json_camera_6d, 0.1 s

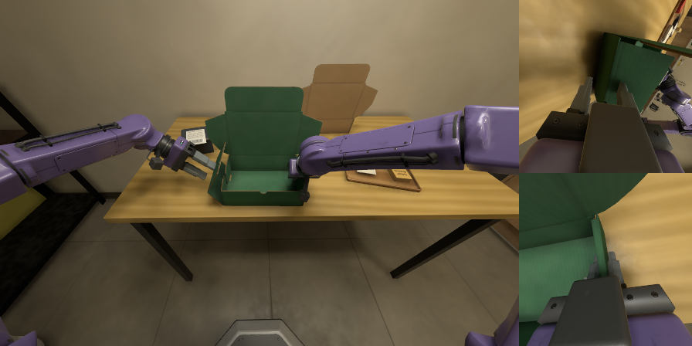R 134 12 611, -1 25 97, 100 0 0, 13. L -170 -9 563, 75 49 44, 66 -55 -52, 47. Base. Head -1 43. Camera 456, 0 -73 -68
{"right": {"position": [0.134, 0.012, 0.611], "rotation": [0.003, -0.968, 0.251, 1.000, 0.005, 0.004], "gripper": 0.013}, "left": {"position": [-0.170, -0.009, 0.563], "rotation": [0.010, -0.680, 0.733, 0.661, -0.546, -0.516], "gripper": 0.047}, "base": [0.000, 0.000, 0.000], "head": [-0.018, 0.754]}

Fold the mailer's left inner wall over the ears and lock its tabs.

{"right": {"position": [0.135, 0.013, 0.613], "rotation": [0.007, -0.972, 0.234, 1.000, 0.009, 0.005], "gripper": 0.004}, "left": {"position": [-0.152, -0.006, 0.562], "rotation": [0.001, -0.680, 0.733, 0.641, -0.562, -0.523], "gripper": 0.052}, "base": [0.000, 0.000, 0.000], "head": [-0.019, 0.754]}
